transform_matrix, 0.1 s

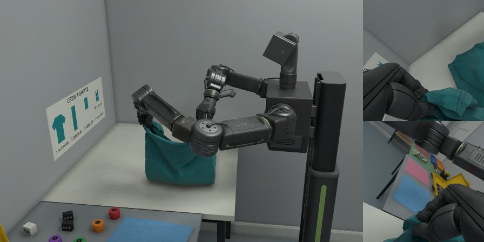R 348 147 274, 3 17 -99, 18 97 17, 0, tips 12 32 105, 18 41 105, 4 40 106, -11 38 102, -23 39 92. L 584 166 274, 6 -17 -98, -34 93 -18, 0, tips 12 -31 105, 18 -44 106, 1 -43 106, -11 -39 102, -23 -40 92. Base. Camera 105 1427 775, 25 -91 -34, -97 -25 -3
right matrix: -0.982 0.185 0.033 0.348 0.188 0.968 0.169 0.147 -0.001 0.172 -0.985 0.274; gripper: 0.000; thumb: 0.012 0.032 0.105; index: 0.018 0.041 0.105; middle: 0.004 0.040 0.106; ring: -0.011 0.038 0.102; little: -0.023 0.039 0.092
left matrix: -0.940 -0.335 0.063 0.584 -0.341 0.925 -0.167 0.166 -0.002 -0.179 -0.984 0.274; gripper: 0.000; thumb: 0.012 -0.031 0.105; index: 0.018 -0.044 0.106; middle: 0.001 -0.043 0.106; ring: -0.011 -0.039 0.102; little: -0.023 -0.040 0.092
base: 0.000 0.000 0.000

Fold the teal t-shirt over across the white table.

right matrix: -0.982 0.185 0.036 0.351 0.188 0.966 0.180 0.102 -0.001 0.184 -0.983 0.281; thumb: 0.017 0.067 0.086; index: 0.015 0.021 0.095; middle: 0.004 0.030 0.100
left matrix: -0.940 -0.338 0.052 0.586 -0.342 0.929 -0.144 0.121 0.000 -0.153 -0.988 0.281; thumb: 0.017 -0.067 0.085; index: 0.015 -0.022 0.095; middle: 0.004 -0.033 0.100; ring: -0.010 -0.038 0.103
